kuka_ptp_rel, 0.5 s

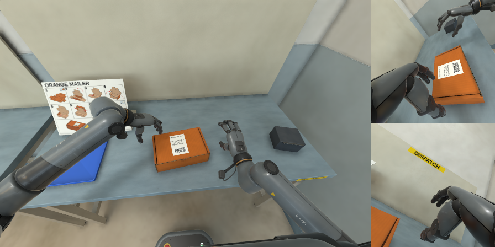R joints -24 43 -13 137 134 27 -96, 497 -196 1015, 81 14 -57, 58 -5 81, 73, tips 17 2 124, 28 91 125, 6 92 125, -17 91 121. L joints 24 55 -30 125 63 -67 -1, 511 124 1018, 1 -1 -100, -56 83 -1, 72, tips 17 -2 124, 28 -91 125, 6 -91 125, -17 -92 121. Torso joints 740. Base. Camera 129 -6 1495, 68 -5 -73, -7 -100 0

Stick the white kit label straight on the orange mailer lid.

R: PTP_REL {A1 0.68, A2 1.31, A3 1.59, A4 -1.10, A5 1.69, A6 -0.75, A7 0.77}
R: GRIP(72.7)
L: PTP_REL {A1 -0.80, A2 4.33, A3 6.63, A4 -4.37, A5 9.97, A6 -0.44, A7 -9.14}
